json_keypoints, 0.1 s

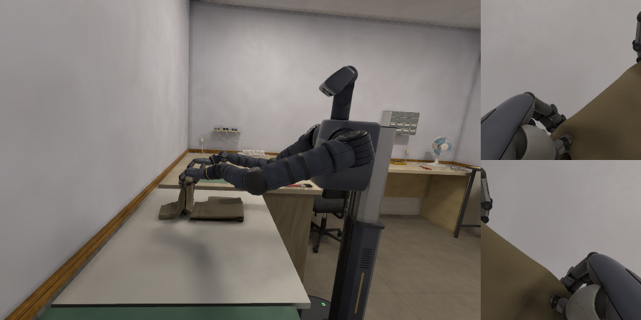R 747 -261 174, 49 27 -83, 77 30 56, 0, tips 21 46 121, 17 62 126, 3 56 125, -13 52 122, -27 53 109. L 719 -69 175, 55 -13 -82, -82 7 -56, 2, tips 20 -45 121, 24 -63 127, 5 -61 126, -13 -55 123, -28 -55 110. Base. Camera 389 968 532, 6 -98 -20, -100 -8 6
{"right": {"points": [687.3, -292.9, 273.5, 739.0, -263.8, 168.7, 754.4, -257.7, 179.9], "thumb": [20.9, 45.7, 121.3], "index": [17.0, 62.3, 126.5], "middle": [2.9, 56.4, 124.9], "ring": [-12.8, 51.7, 121.6], "little": [-27.4, 53.4, 108.9]}, "left": {"points": [653.4, -53.4, 274.4, 710.1, -68.4, 169.1, 728.6, -70.0, 181.7], "thumb": [19.5, -44.8, 121.0], "index": [23.7, -63.4, 126.5], "middle": [4.7, -61.1, 126.0], "ring": [-12.8, -55.4, 122.6], "little": [-27.7, -55.4, 109.5]}, "base": [0.0, 0.0, 0.000]}

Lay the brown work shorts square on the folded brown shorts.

{"right": {"points": [679.3, -294.1, 268.0, 729.9, -265.7, 162.5, 745.5, -259.7, 173.5], "thumb": [19.9, 70.9, 106.6], "index": [19.7, 37.7, 116.5], "middle": [4.3, 47.5, 120.3], "ring": [-12.8, 51.9, 121.6]}, "left": {"points": [645.3, -53.6, 268.9, 701.7, -69.1, 163.6, 718.3, -70.5, 174.6], "thumb": [20.0, -68.4, 107.9], "index": [20.2, -40.0, 117.1], "middle": [4.9, -49.3, 120.5], "ring": [-12.5, -53.6, 121.9]}}
